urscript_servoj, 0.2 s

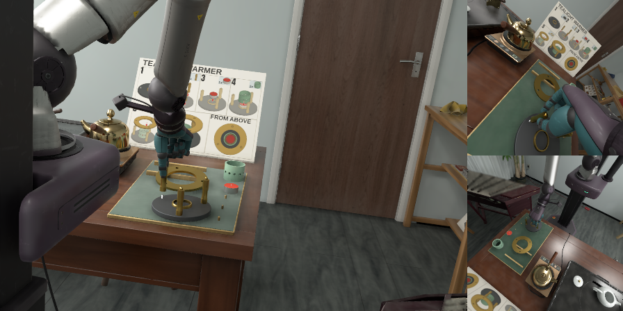R joints 39 49 30 115 11 -16 -43, 543 -54 876, 5 1 -100, 99 10 5, 3, tips 15 33 125, 16 57 126, 6 45 63, -10 43 56, -22 42 50. Torso joints 737. Camera -585 -377 1271, 95 14 -28, 18 -98 11
servoj([0.6762, 0.8606, 0.5323, 2.0055, 0.1950, -0.2845, -0.7475])
rq_move(247)
set_thumb([0.015, 0.033, 0.125])
set_index([0.016, 0.057, 0.126])
set_middle([0.006, 0.045, 0.063])
set_ring([-0.010, 0.043, 0.056])
set_little([-0.022, 0.042, 0.050])
set_torso([0.737])

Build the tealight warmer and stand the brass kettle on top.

servoj([0.6819, 0.8672, 0.5368, 2.0052, 0.1960, -0.2870, -0.7609])
rq_move(255)
set_thumb([0.016, 0.045, 0.120])
set_index([0.018, 0.044, 0.121])
